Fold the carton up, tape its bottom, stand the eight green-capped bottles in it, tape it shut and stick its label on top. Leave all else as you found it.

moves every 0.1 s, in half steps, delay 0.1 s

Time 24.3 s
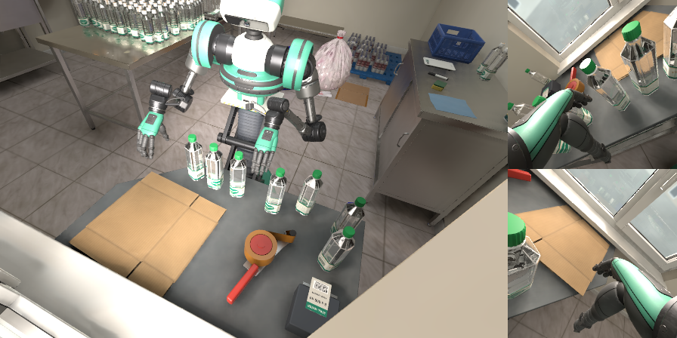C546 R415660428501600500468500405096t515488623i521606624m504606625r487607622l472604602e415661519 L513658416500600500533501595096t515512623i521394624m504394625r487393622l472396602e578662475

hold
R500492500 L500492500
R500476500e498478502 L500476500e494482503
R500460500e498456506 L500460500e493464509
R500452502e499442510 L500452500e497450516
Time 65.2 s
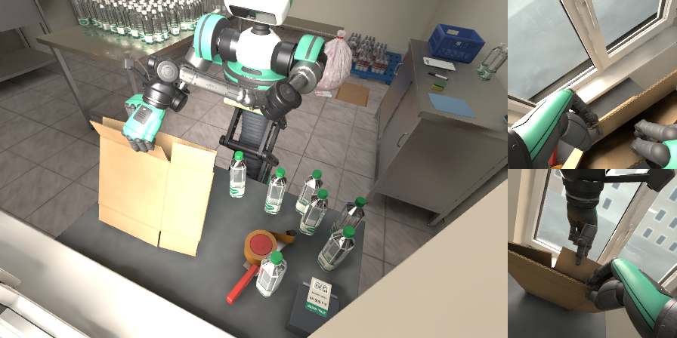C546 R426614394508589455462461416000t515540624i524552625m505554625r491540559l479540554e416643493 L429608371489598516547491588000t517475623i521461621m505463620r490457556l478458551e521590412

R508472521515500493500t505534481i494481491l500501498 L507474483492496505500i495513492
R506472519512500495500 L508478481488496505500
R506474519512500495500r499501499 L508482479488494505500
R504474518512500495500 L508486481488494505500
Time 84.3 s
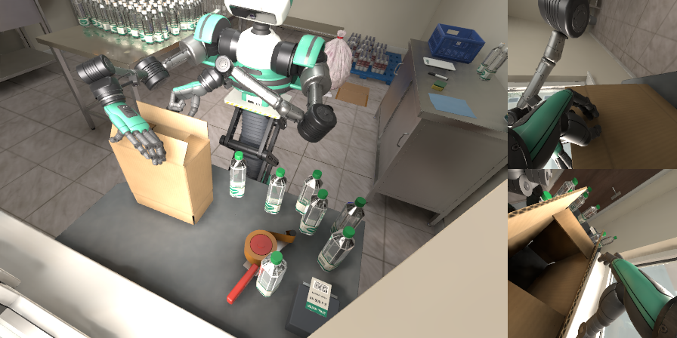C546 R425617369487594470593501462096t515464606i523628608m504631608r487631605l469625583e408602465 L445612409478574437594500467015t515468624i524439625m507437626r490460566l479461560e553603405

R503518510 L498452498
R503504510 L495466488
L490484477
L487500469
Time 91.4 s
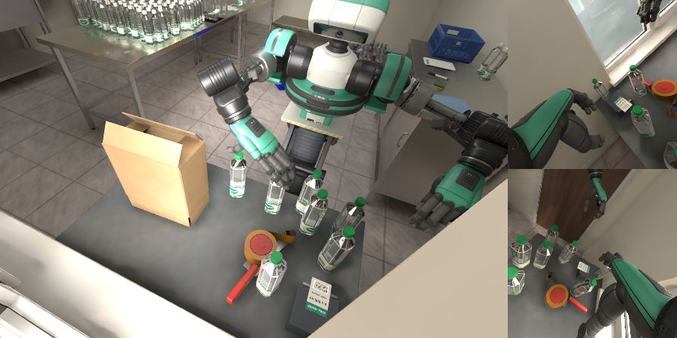C546 R509599347500600500586500449096t515464606i521629607m504631608r487631605l469625583e483591429 L602606325484599495561514578047t515484624i524422625m507422625r490460566l479461560e679594401

B500514500
hold
hold
hold
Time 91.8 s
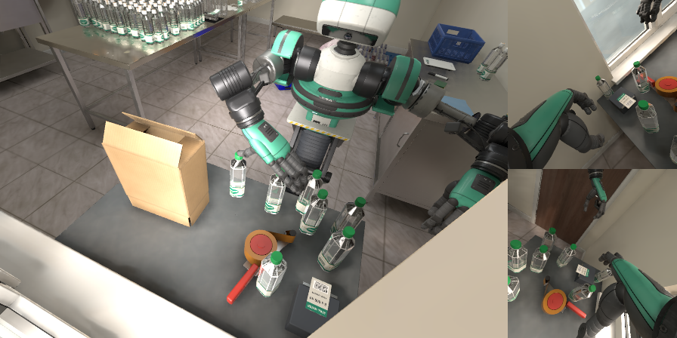C546 R514599345500600500586500449096t515464606i521629607m504631608r487631605l469625583e489591427 L606606323484599495561514578047t515484624i524422625m507422625r490460566l479461560e685594398

hold
hold
hold
hold
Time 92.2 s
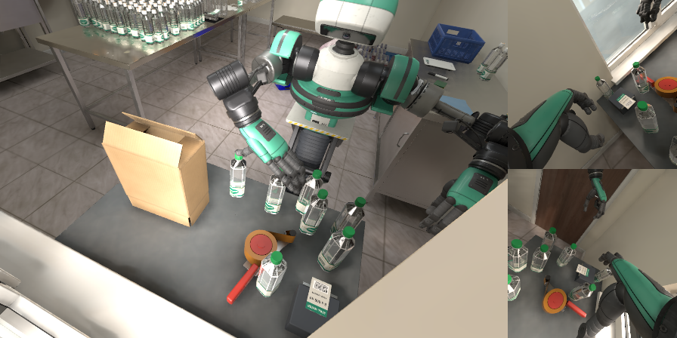C546 R513599345500600500586500449096t515464606i521629607m504631608r487631605l469625583e489591427 L606606324484599495561514578047t515484624i524422625m507422625r490460566l479461560e685594399

hold
hold
R498536502
R500576500
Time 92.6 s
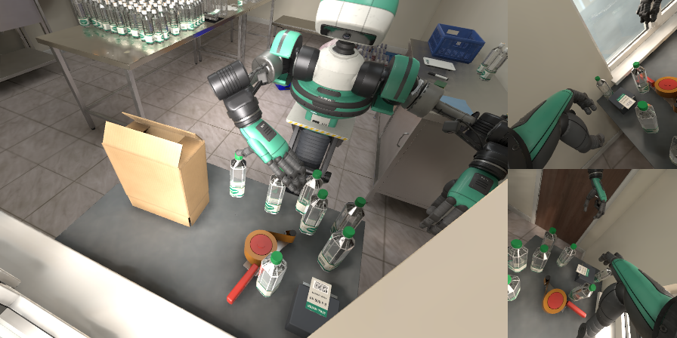C546 R513600345500600500586500449096t515464606i521629606m504631608r487631605l469625583e488592427 L606606324484599495561514578047t515484624i524422625m507422625r490460566l479461560e685594399

R498614500
R498628500
R498638502
R498638502
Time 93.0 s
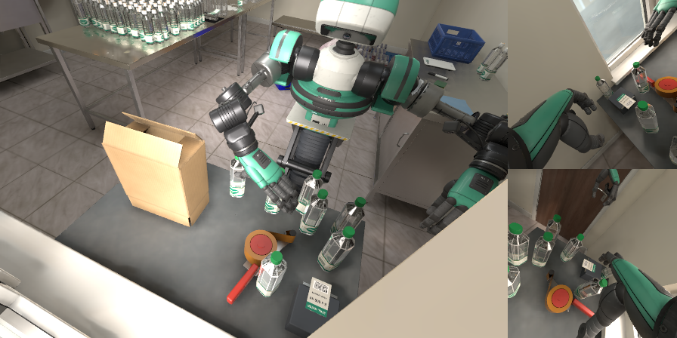C546 R513622345500600500586500449096t515464606i521629606m504631608r487631605l469625583e487604430 L606606324484599495561514578047t515484624i524422625m507422625r490460566l479461560e685594399

R498638502
R498638500
R500638500
R500632500
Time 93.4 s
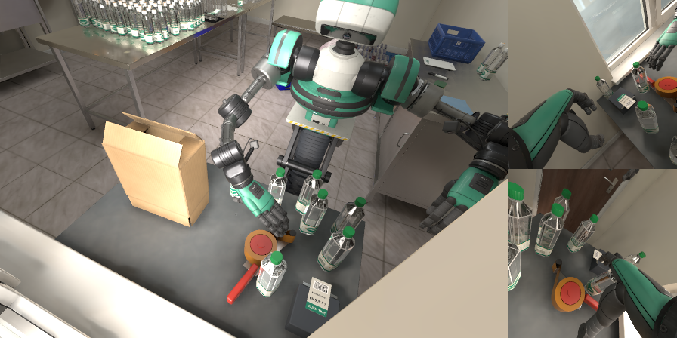C546 R513649345500600500586500449096t515464606i521629606m504631608r487631605l469625583e487617435 L606606324484599495561514578047t515484624i524422625m507422625r490460566l479461560e685594399

R500612502e511530511
R498588502
R498550502
R502520502500498500500
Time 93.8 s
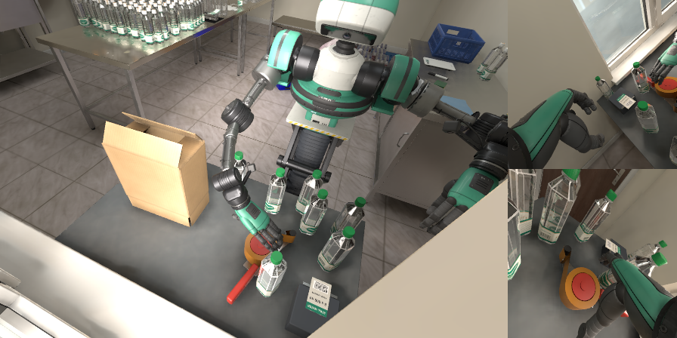C546 R513670346501600500586500449096t515464606i521629606m504631608r487631605l469625583e490624438 L606606324484599495561514578047t515484624i524422625m507422625r490460566l479461560e685594399

hold
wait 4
R498498500
hold
R500498500
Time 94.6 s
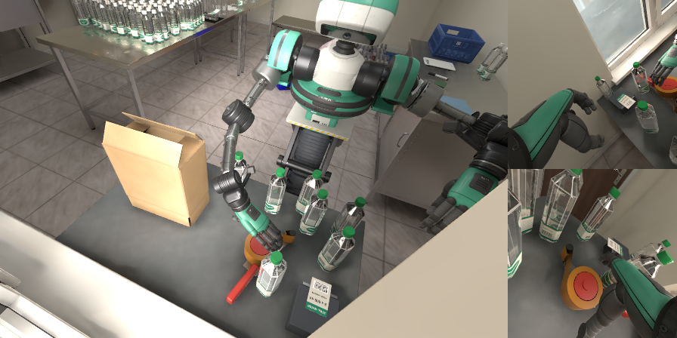C546 R513671346500600500586500449096t515464606i521629606m504631608r487631605l469625583e490624438 L606606324484599495561514578047t515484624i524422625m507422625r490460566l479461560e685594399

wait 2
R500498500
R508508497t500505505i500495505m500495505r500495504l502496505
R521524488
R527540486m500495504r500495504l502495505
R523548488t500503503i500496504m500494505r500496504l501496505
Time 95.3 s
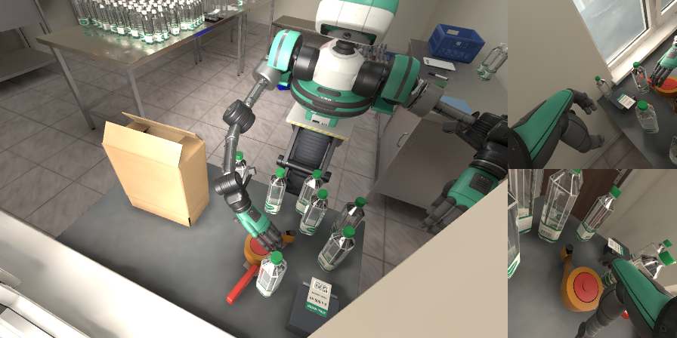C546 R515674344501600500586499449096t515468611i521625611m504626612r488626608l470622588e494625436 L605606324484599495561514578047t515484624i524422625m507422625r490460566l479461560e685594399

R513552493i500496504r500496504l501497503
R502554500t500503502
R498544502t500503501i500498501m500499500
R498524502i500497501m500498500
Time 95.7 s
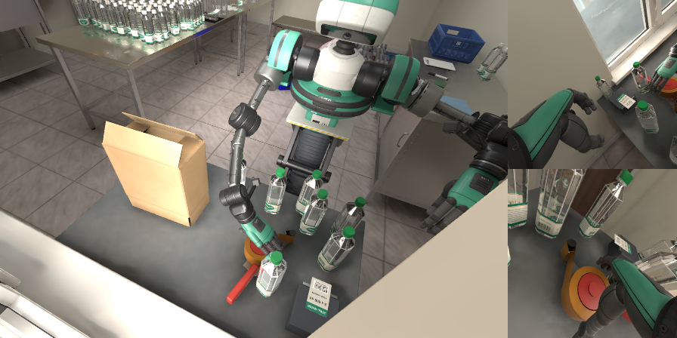C546 R518683343501600500586500449096t515470613i521622615m504622616r488623612l472618591e497626435 L606606324484599495561514578047t515484624i524422625m507422625r490460566l479461560e685594399

Rt500500499i500499500m500500499
Rt500499499i500499500m500499500
Rt500505503i500496502m500498501
Rt492504503i501494504m500495505r499495505l496496504
Rt487508505i501490505m500490505r499485506l498495505
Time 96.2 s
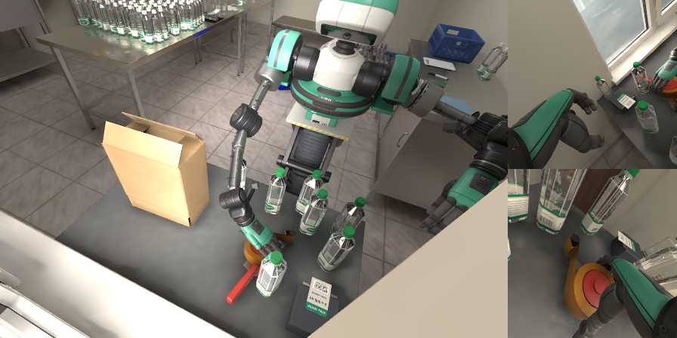C546 R517686343501600500586500449096t515472613i521619615m504620616r488622612l472618591e498626434 L606606324484599495561514578047t515484624i524422625m507422625r490460566l479461560e685594399

Rt488515506i500488505m500488504r499485506l497495505
Rt489519505i500494504m500486504r500484505l499488508
Rt496526505i499494504m500488503r500484503l500488508
Rt496532504i499491504m500487503r501484502l501488507
